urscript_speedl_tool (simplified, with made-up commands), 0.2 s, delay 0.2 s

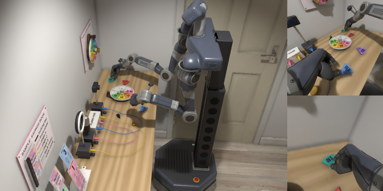R -230 1321 1922, -32 88 -35, -73 0 68, 1, tips 15 35 125, 16 58 126, 6 44 73, -10 40 65, -21 39 59. L -17 1252 1518, 25 88 40, 85 0 -53, 8, tips 15 -30 124, 15 -63 125, 6 -44 74, -10 -40 66, -21 -39 60. Base. Camera 2148, 0 62 79, 100 -1 0

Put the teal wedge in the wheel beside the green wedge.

right: speedl(in_tool([0.097, -0.046, -0.108, -0.10, 0.07, 0.10]), a=5)
right: rq_move(255)
right: set_thumb([0.000, 0.000, 0.000])
right: set_index([0.000, 0.000, 0.000])
right: set_middle([0.000, 0.001, -0.011])
right: set_ring([0.000, 0.000, -0.011])
right: set_little([0.000, 0.000, 0.000])
left: speedl(in_tool([0.000, 0.000, 0.000, 0.00, 0.00, 0.00]), a=5)
left: rq_move(235)
left: set_thumb([0.000, 0.000, 0.000])
left: set_index([0.000, 0.000, 0.000])
left: set_middle([0.000, 0.000, 0.000])
left: set_ring([0.000, 0.000, 0.000])
left: set_little([0.000, 0.000, 0.000])
set_base([0.000, 0.000, 0.00])
